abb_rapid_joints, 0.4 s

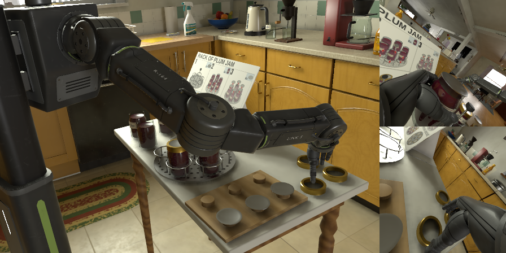R joints -6 61 9 68 93 -57 -56, 425 -573 59, 0 0 -100, 93 37 0, 81, tips 13 -7 104, 18 86 105, 3 86 105, -11 86 102, -23 85 87. L joints 60 31 -86 82 -19 38 160, 462 -65 195, -63 -75 -18, -77 64 -1, 57, tips 13 -2 105, 18 -72 105, 3 -73 106, -11 -74 102, -24 -74 92. Torso joints 730. Base. Camera -354 -848 532, 68 62 -39, 65 -75 -7
T_ROB_R: MoveAbsJ [-5.6,61.2,8.6,68.2,92.6,-57.4,-56.4], vmax, fine, tool0;
T_ROB_R: g_MoveTo 80.6;
T_ROB_R: Set_thumb [12.7,-7.4,104.2];
T_ROB_R: Set_index [18.1,86.4,105.2];
T_ROB_R: Set_middle [3.3,85.8,105.1];
T_ROB_R: Set_ring [-10.5,86.0,102.4];
T_ROB_R: Set_little [-23.0,85.3,87.1];
T_ROB_L: MoveAbsJ [59.7,30.8,-85.9,82.4,-19.3,38.3,160.0], vmax, fine, tool0;
T_ROB_L: g_MoveTo 57.3;
T_ROB_L: Set_thumb [12.6,-2.2,105.3];
T_ROB_L: Set_index [17.7,-71.8,105.4];
T_ROB_L: Set_middle [2.7,-72.5,105.8];
T_ROB_L: Set_ring [-11.3,-74.3,102.3];
T_ROB_L: Set_little [-23.8,-74.5,91.7];
Set_torso [730.2];
Set_base [0.0,0.0,0.0];

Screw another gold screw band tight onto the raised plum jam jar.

T_ROB_R: MoveAbsJ [-1.2,56.6,5.4,61.8,91.4,-55.6,-62.3], vmax, fine, tool0;
T_ROB_R: Set_thumb [12.7,-7.4,104.4];
T_ROB_R: Set_index [18.1,86.3,105.3];
T_ROB_R: Set_middle [3.4,86.0,105.1];
T_ROB_R: Set_ring [-10.5,86.2,102.4];
T_ROB_R: Set_little [-23.0,85.5,87.1];
T_ROB_L: MoveAbsJ [59.8,30.9,-86.0,82.6,-19.4,38.2,160.1], vmax, fine, tool0;
T_ROB_L: g_MoveTo 42.1;
T_ROB_L: Set_thumb [11.8,-43.3,100.2];
T_ROB_L: Set_index [18.1,-48.7,102.4];
T_ROB_L: Set_middle [3.1,-59.4,103.7];
T_ROB_L: Set_ring [-10.6,-66.6,102.2];
T_ROB_L: Set_little [-23.1,-67.2,93.3];
Set_base [0.0,0.1,0.0];
